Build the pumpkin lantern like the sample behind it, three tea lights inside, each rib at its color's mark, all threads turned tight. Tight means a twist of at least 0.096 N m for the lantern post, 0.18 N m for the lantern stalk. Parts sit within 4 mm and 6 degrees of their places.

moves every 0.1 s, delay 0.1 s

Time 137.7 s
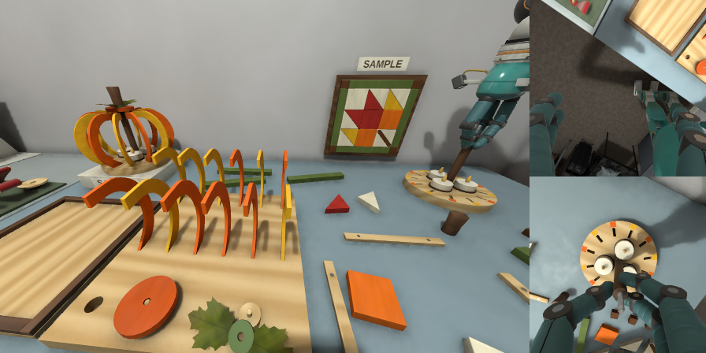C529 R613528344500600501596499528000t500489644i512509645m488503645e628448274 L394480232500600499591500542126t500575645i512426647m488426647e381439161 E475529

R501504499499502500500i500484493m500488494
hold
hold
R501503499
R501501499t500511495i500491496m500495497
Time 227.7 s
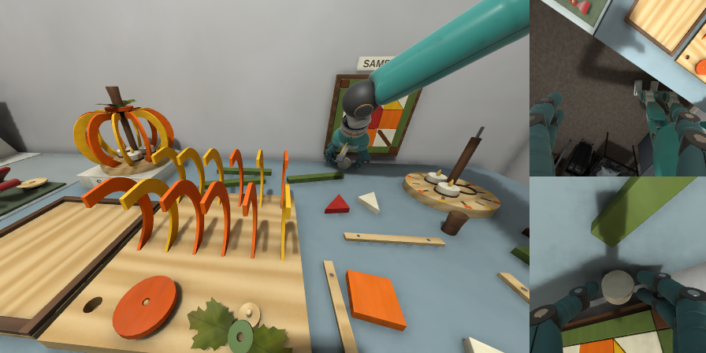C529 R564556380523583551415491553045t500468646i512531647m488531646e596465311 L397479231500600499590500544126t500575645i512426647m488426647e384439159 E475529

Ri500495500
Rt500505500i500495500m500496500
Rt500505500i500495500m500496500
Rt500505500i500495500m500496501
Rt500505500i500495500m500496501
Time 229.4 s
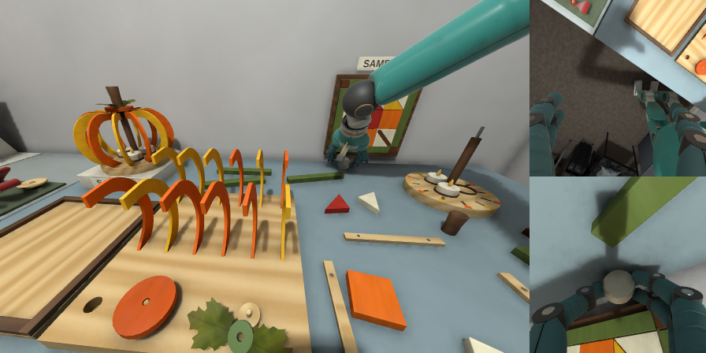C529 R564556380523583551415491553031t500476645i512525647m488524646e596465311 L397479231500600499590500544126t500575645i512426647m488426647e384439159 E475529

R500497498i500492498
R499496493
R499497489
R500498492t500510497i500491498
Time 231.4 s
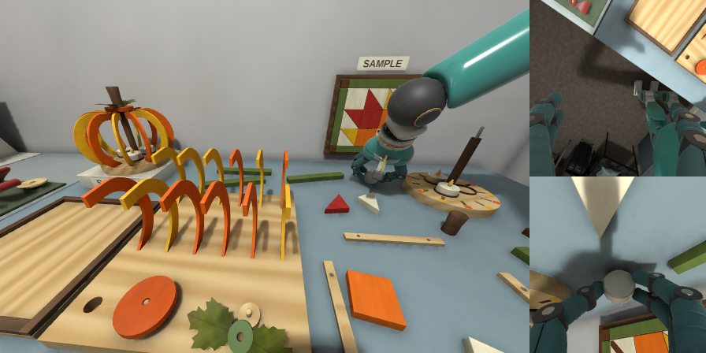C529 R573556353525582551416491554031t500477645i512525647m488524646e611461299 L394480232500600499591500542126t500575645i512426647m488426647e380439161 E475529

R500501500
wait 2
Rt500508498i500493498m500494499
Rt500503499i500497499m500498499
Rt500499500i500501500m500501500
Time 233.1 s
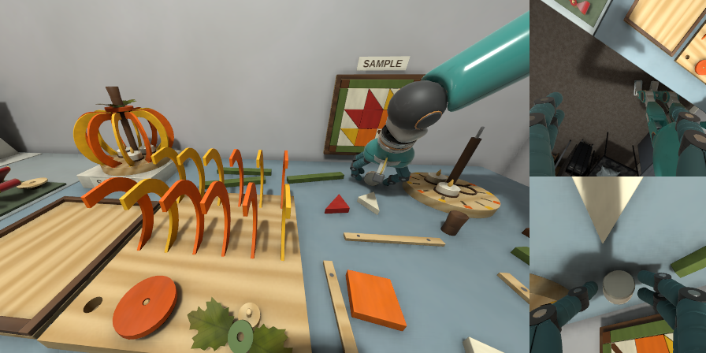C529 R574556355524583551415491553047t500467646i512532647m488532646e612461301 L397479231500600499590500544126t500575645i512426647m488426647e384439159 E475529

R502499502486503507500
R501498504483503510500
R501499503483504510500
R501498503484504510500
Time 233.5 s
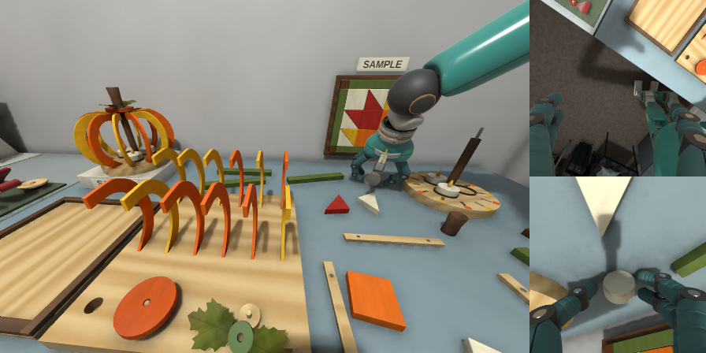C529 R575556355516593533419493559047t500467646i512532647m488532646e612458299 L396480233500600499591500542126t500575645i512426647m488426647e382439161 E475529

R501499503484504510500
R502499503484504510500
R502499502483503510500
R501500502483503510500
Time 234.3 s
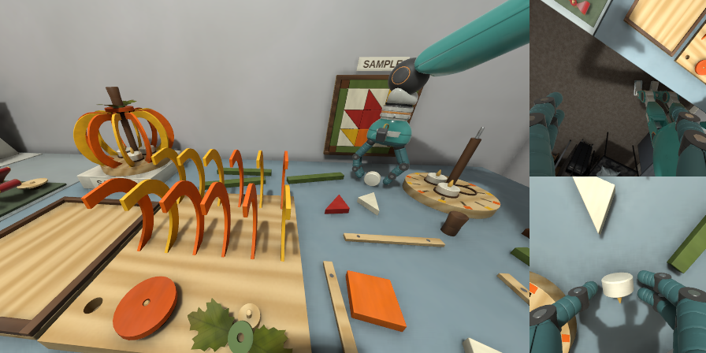C529 R574556357492599491425500566048t500467646i512532647m488532646e608462304 L397480231500600499590500544126t500575645i512426647m488426647e384439159 E475529

hold
hold
R499501500500497501500t500504500i500495500m500496500
R498501500500494501500t500505500m500495500
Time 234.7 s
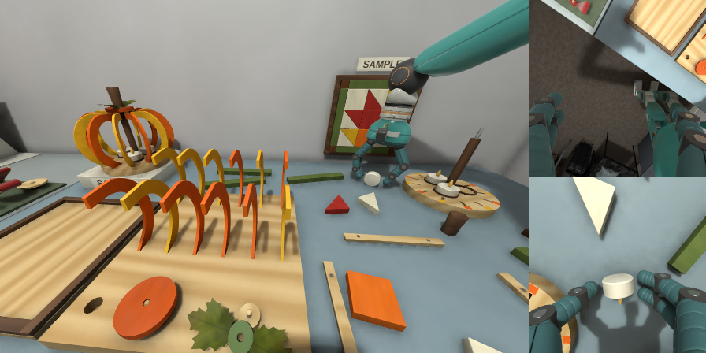C529 R575556356491599491426500567047t500467646i512532647m488532646e608462303 L396480233500600499591500542126t500575645i512426647m488426647e382439161 E475529

Rt500505500i500495500
R500501500500498500500t500505500i500494500m500495500
Rt500505500i500494500m500495500
Rt500505500i500494500m500495500
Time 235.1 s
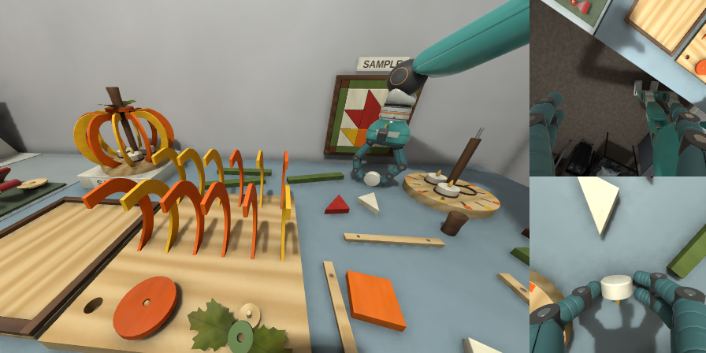C529 R571553356491599490422499562035t500473646i512525647m488526646e605460303 L393477232500600499590500543126t500575645i512426647m488426647e380436160 E475529

Rt500501500i500499500m500495500
Rm500495500
Rt500505498i500495498m500498499
R500500499t500510497i500492497m500496498
R500498499i500492498
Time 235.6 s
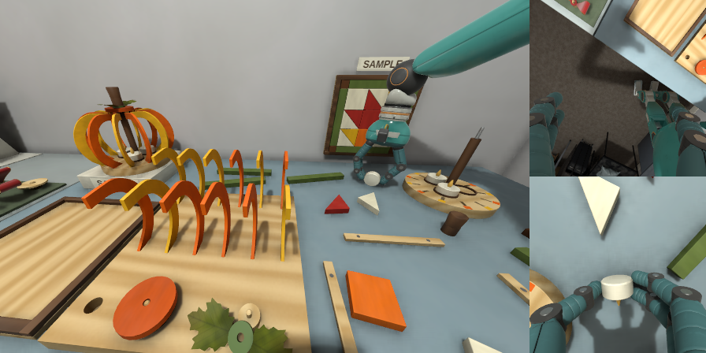C529 R571553356491599490422499562032t500474646i512524647m488523647e605460303 L393477232500600499590500543126t500575645i512426647m488426647e380436160 E475529

R500495500m500495499
R500493501
R500492500
R500495500t500509498
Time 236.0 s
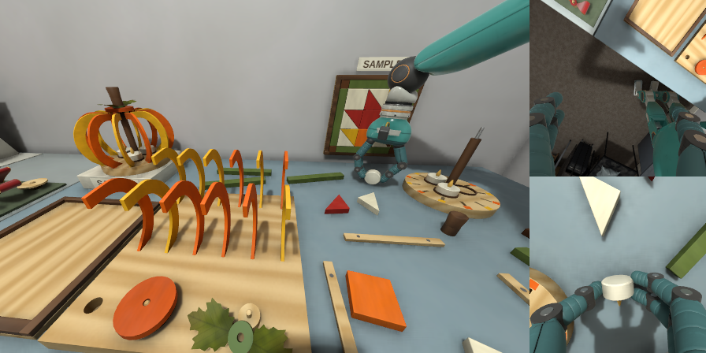C529 R571551356491599490422499562031t500475645i512524647m488523646e606459303 L393477232500600499590500543126t500575645i512426647m488426647e380436160 E475529

Ri500492498
Rm500494498
Rt500509497i500491498
R500500500501500499500t500510497
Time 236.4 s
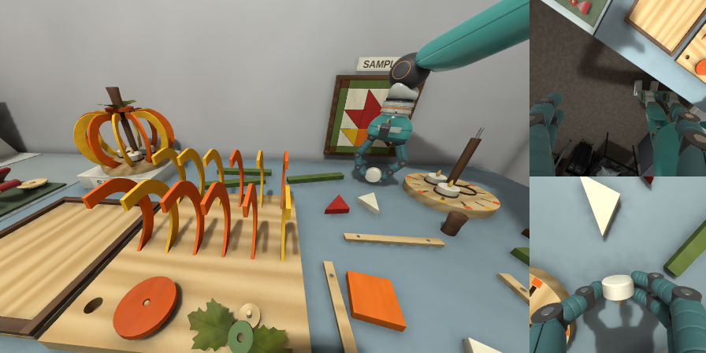C529 R571550356491599490422499562031t500475646i512524647m488523646e606459303 L393477232500600499590500543126t500575645i512426647m488426647e380436160 E475529

R500499500506500495500
R499498499513500490500e505487495
R498498497518500487500m500493498
R498498497521500485500
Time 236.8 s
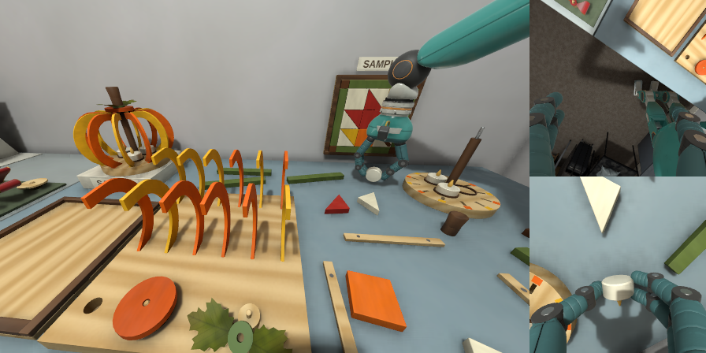C529 R574553356502600504421499561030t500476645i512524647m488523646e610457302 L397480230500600499590500544126t500575645i512426647m488426647e384439159 E475529

R498499498524500483500t500511497i500490497
R498501498525500482500
R497502499524500483500
R497503499523500484500e482513514
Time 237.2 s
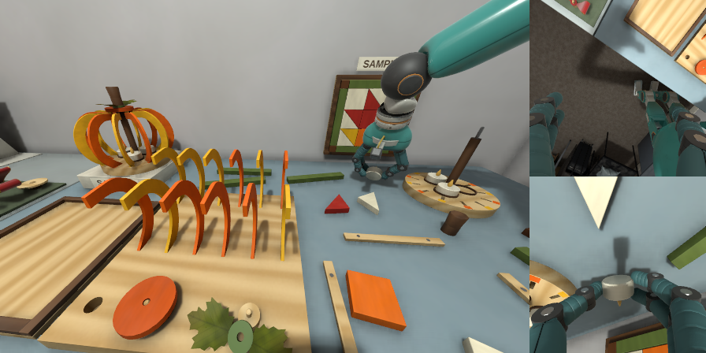C529 R573553354527589537422498562030t500476645i512524647m488523646e607458301 L394480232500600499591500542126t500575645i512426647m488426647e380439161 E475529

R498505499521500486500
R498506500517500489500
R499506500510500493500
R499504500
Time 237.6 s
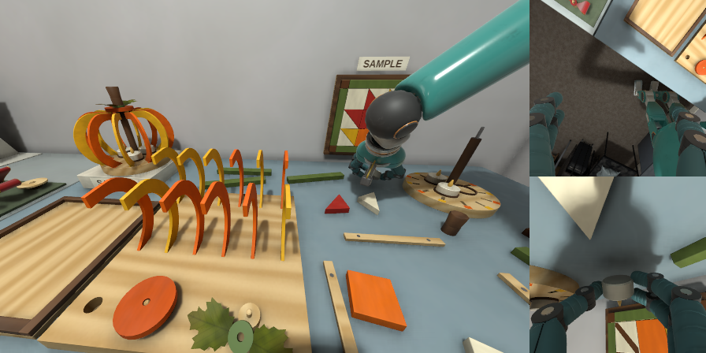C529 R573554356541569559420496560030t500476645i512524647m488523646e602464308 L397479231500600499590500544126t500575645i512426647m488426647e384439159 E475529

R500502500
hold
hold
R500501501
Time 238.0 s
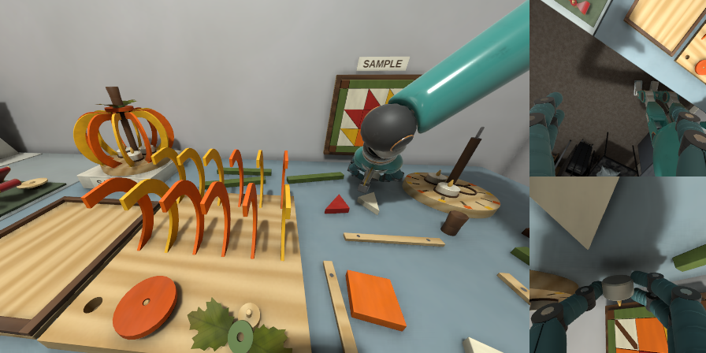C529 R573555356542568560420496560030t500476645i512524647m488523646e601465308 L397479231500600500590500544126t500575645i512426647m488426647e384439159 E475529

R500502501
hold
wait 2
R501501500
R501502500
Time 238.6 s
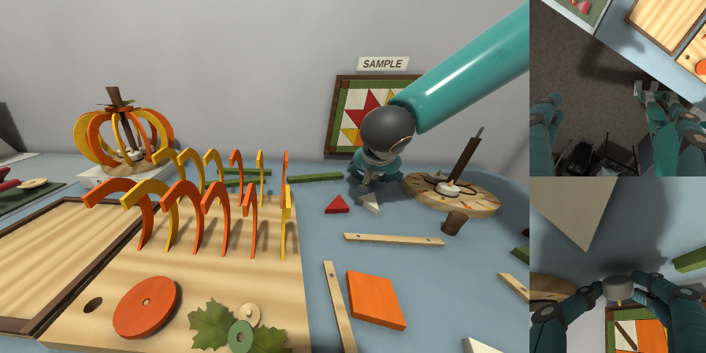C529 R573556356542568560420496560030t500476645i512524647m488523646e601465308 L397479230500600499590500544126t500575645i512426647m488426647e384439159 E475529

hold
hold
hold
R500501499
R500502499
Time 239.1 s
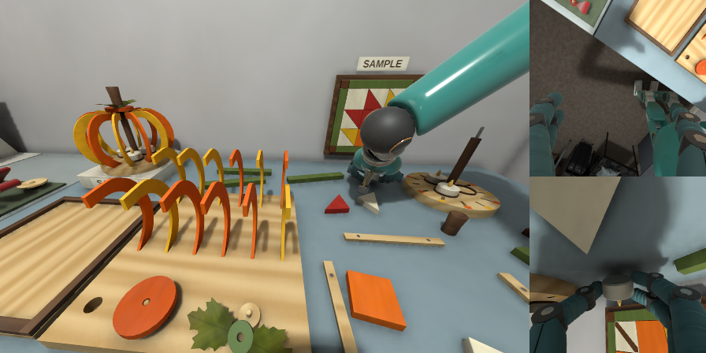C529 R573556356542568560420496560030t500476645i512524647m488523646e601465308 L397479231500600499590500544126t500575645i512426647m488426647e384439159 E475529

hold
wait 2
R500501500
R500502500
hold
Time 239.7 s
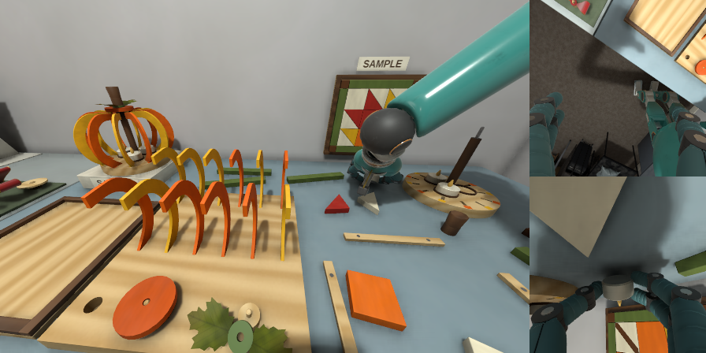C529 R573557356542568560420496560030t500476645i512524647m488523646e601466309 L397479230500600499590500544126t500575645i512426647m488426647e384439159 E475529

hold
Rt500506498i500495499m500496499
R500500500t500499500i500499500m500500501
Rt500498500i500502500m500502500
Rt500498500i500503500m500503500
Rt500497500i500504500m500504500
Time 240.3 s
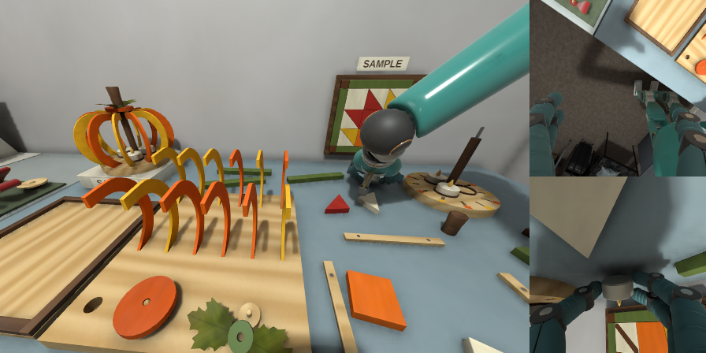C529 R573557354543568559421496562034t500473646i512525647m488524646e600466306 L394480232500600499591500542126t500575645i512426647m488426647e380439161 E475529

Rt500492500i500508500m500509500
Rt500491500i500512500m500510500
Ri500512500
R500498500i500507500
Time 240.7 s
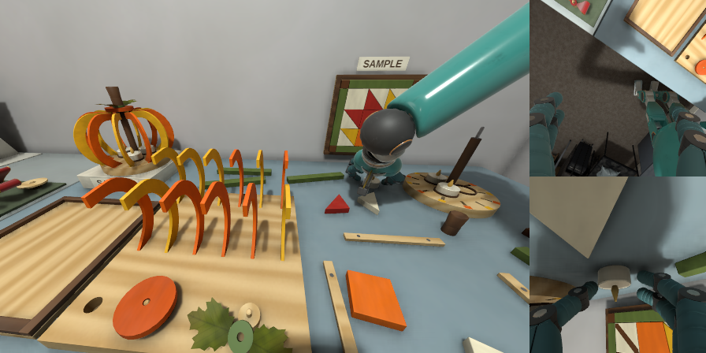C529 R573557356542568560420496560052t500465646i512535647m488533647e601466309 L397479231500600499590500544126t500575645i512426647m488426647e384439159 E475529

R500496500i500501500
Ri500498500
hold
hold
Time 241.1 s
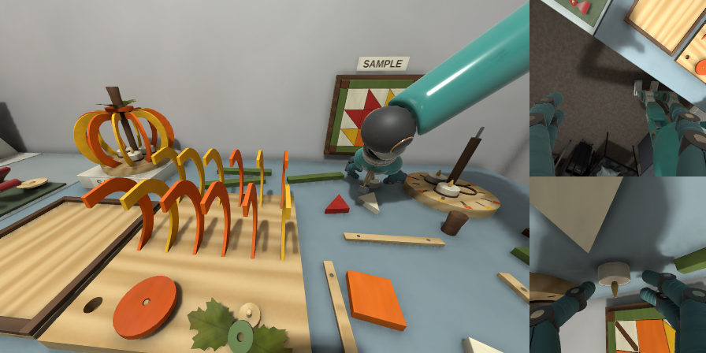C529 R573556356542568560420496560055t500464646i512536647m488535646e601465308 L397479231500600500590500544126t500575645i512426647m488426647e384439159 E475529

R501496500493500505500
R502492500485501510500
R502490500482501512500
R501492499481501513500
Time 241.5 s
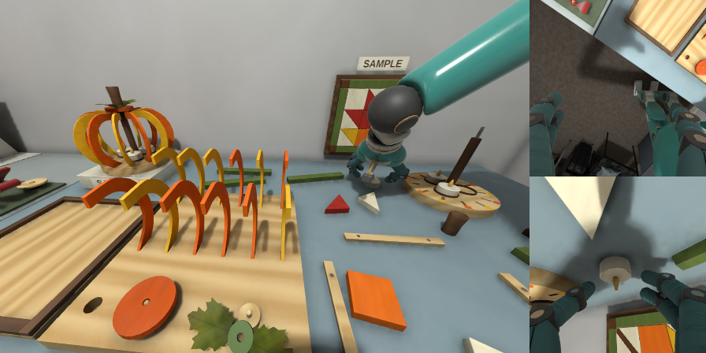C529 R574553355534582547421498561054t500464646i512536647m488535646e607459305 L397479230500600500590500544126t500575645i512426647m488426647e385439159 E475529

R501493500482500513500
R501493501482500513500
R501492500482501513500
R501492500483501512500
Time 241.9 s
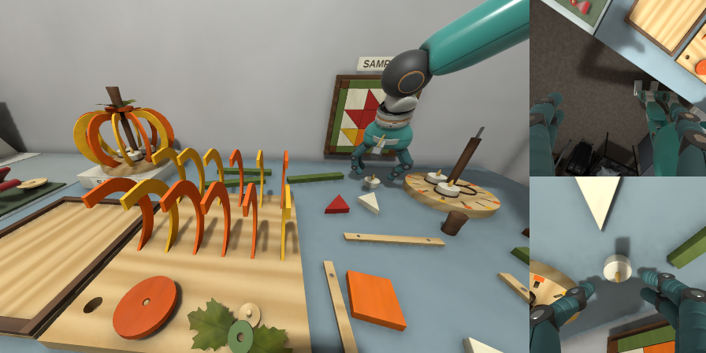C529 R573550355516596522422499562054t500464646i512536647m488535646e611455301 L397479231500600499590500544126t500575645i512426647m488426647e384439159 E475529

R501495499489500507500
hold
hold
R500500500500500500500
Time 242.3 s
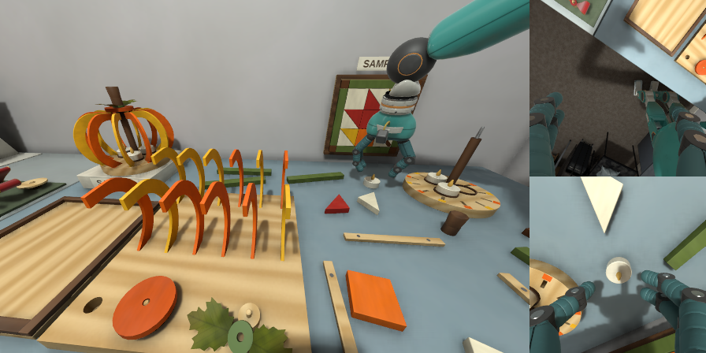C529 R573549355510599513422500562054t500464646i512536647m488535646e611454300 L397479230500600499590500544126t500575645i512426647m488426647e384439159 E475529

hold
R500502500
R499510499
R499518499500500501500e494503505
R499518500e495506505
R499513501e497505503
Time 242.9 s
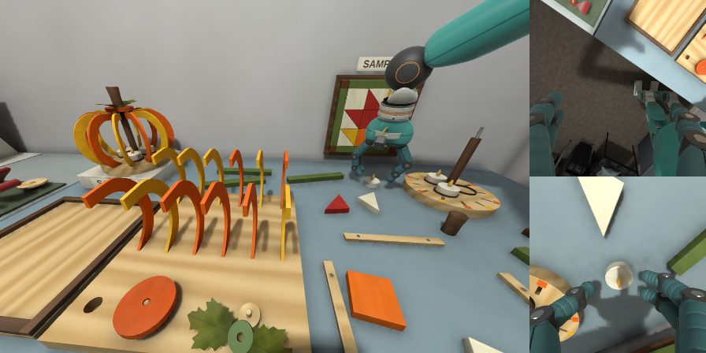C529 R573554353509599512423499564054t500464646i512536647m488535646e609456300 L394480232500600500591500542126t500575645i512426647m488426647e380439161 E475529

R500509499
hold
hold
hold
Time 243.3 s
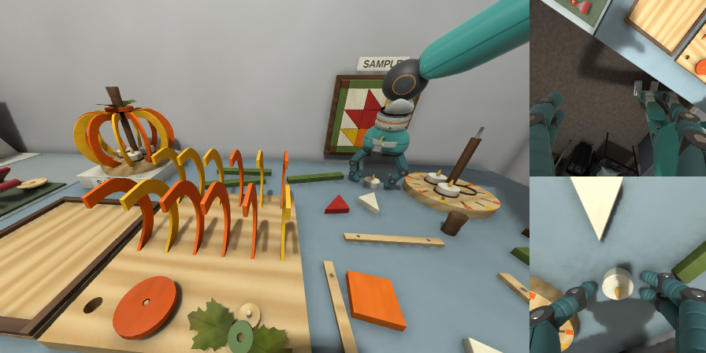C529 R573557354509599513422499562054t500464646i512536647m488535646e609457303 L397479230500600500590500544126t500575645i512426647m488426647e384439159 E475529

R501502500t500504500i500496500m500496500
Rt500505500i500495500m500495500
R500501500t500505500i500495500
Rt500505500i500495500m500495500
Rt500505500i500494500m500495500
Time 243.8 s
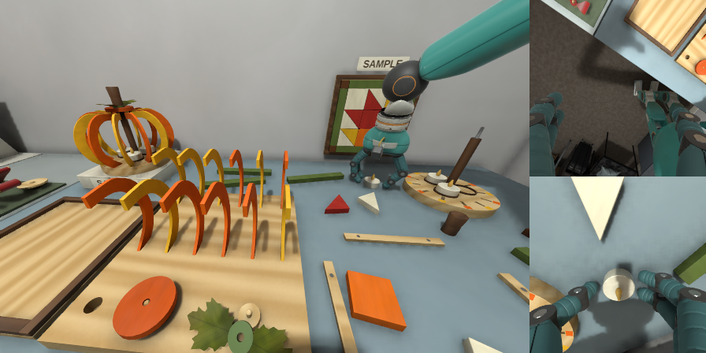C529 R573558354509599513422499562046t500468646i512532647m488531647e609457303 L397479230500600499590500544126t500575645i512426647m488426647e384439159 E475529

Rt500505500i500494500m500495500
Rt500506500i500494500m500495500
Rt500505500i500494500m500495500
Rt500505500i500494500m500495500
